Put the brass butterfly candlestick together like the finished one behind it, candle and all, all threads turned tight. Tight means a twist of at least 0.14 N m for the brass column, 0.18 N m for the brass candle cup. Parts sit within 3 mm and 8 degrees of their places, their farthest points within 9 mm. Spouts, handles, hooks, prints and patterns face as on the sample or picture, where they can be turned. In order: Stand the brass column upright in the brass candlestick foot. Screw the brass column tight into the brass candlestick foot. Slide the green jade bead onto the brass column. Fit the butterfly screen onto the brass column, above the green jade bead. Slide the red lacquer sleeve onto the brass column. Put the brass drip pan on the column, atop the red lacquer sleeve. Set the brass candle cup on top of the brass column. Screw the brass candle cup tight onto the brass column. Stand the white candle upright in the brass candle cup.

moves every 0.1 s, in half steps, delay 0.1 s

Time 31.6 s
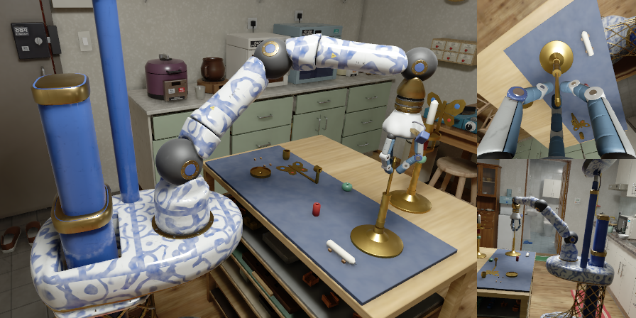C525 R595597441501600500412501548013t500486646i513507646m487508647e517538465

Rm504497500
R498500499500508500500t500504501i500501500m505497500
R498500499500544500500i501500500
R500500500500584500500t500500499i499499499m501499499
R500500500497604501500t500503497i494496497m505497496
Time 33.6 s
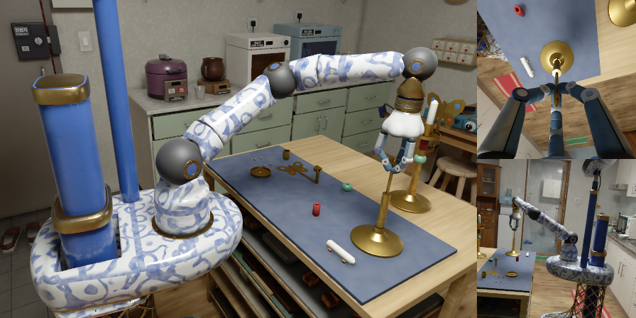C525 R594597441500600499592500460003t500490646i509505646m492504646e523554477

R501498503501608498500
R501498503498608499500e496494500
R501498503498610499500
R500498500500610500500i491496495m509491494
R499498502501610498500e498496499
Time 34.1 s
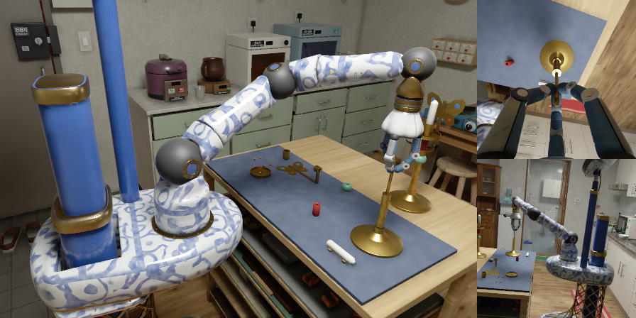C525 R594597441500600499518499402003t500490646i509505646m492504646e523554477

R502498501498610499500
R502498501498610499500e498496499
R502498501498610499500e498496499
R500498500498610499500
R500498500500610500500e496496498
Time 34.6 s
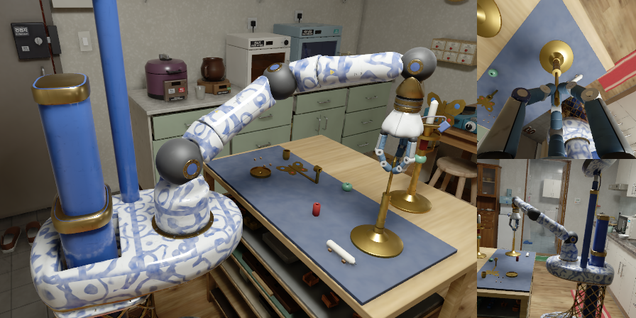C525 R594597441500600500428500431003t500491646i509505646m492504646e523554477

R500498500500608500500
R500498500498604499500
R500498500498580499500
R500498500500550500500
R500498500500536500500t500507497i492497496m506491495
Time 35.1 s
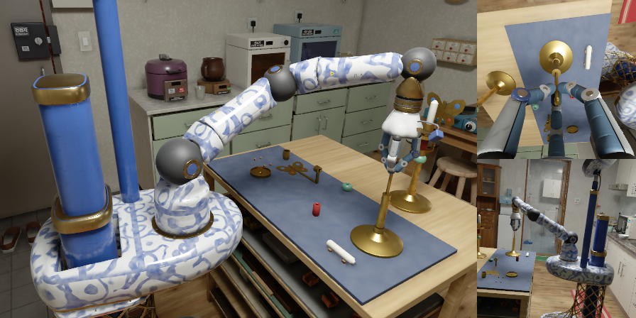C525 R594597441500600499401500513003t500490646i510505646m493504646e524556478

R500498500500532500500t500506497i494498497m505493496
R500498500500530500500
R501498494500534500500e520544504
R499498497501530498500e541596507
R500498500i493497497m507493495e534584502
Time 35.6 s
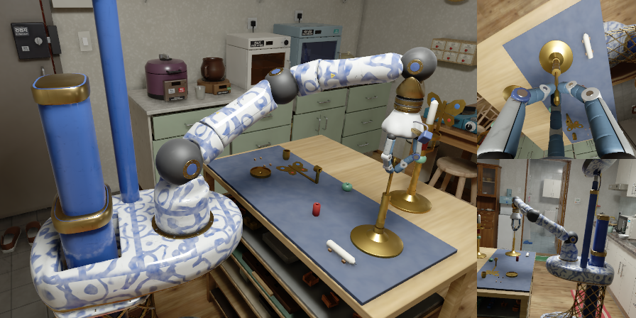C525 R594597441500600500410500543004t500490646i510505646m492503646e526560478

R500498500500502500500t499508496i492496495m508493494
Ri492496496
Rt499506497i494497497m506496496
hold
hold
R498496499m507496496
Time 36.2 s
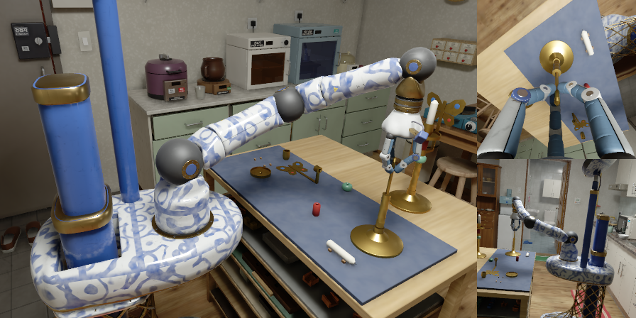C525 R594597441500600500413500549004t500490646i510505646m492502646e530571478

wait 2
Rt500504498i496498498m504498498
Rt500501500i499499500m501499500
Rt500499500i501500500m499500500
Rt500499500i501501500m499501500
Rt500498499i502501499m498501499
Rt500498499i502502499m498501499
Ri502501500
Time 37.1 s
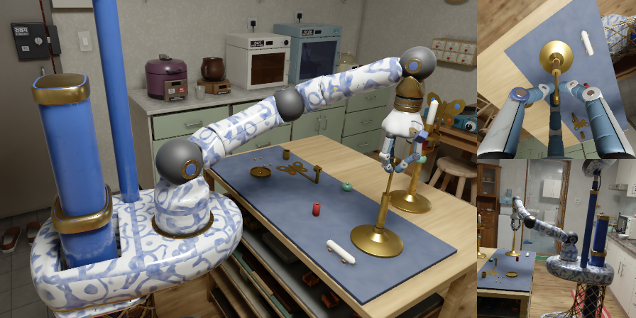C525 R594597441501600500413500549008t500488646i512506646m489503646e530570478

Rt500499500m498502500
R500500500500488500500t500499501m498503501e495492502
R500500500500446500500t500499501i500501500e481460505
R498500499500408500500t500499501m499502501e470426500
R498498499500390500500e462412492
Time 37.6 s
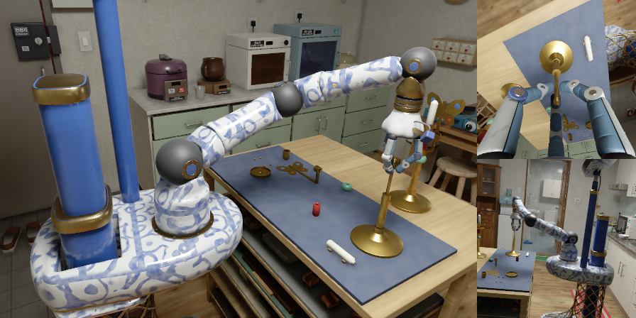C525 R594597441500600500403500526013t500486646i513507646m487506646e529567479

R500498500500386500500m500501500e471432487
R501498503500384500500
R501500503500386500500
R500500500500386500500
R500498500500386500500
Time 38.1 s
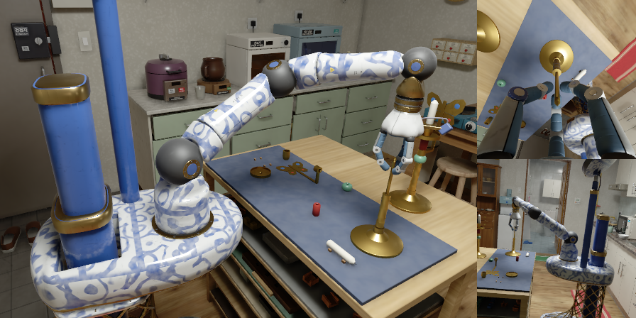C525 R594597441500600500428500431013t500485647i513508646m487507647e523552476

R498500499500386500500
R500500500502386501500
R500500500502384501500
R501498498502384501500e493486490
R498498499500388500500
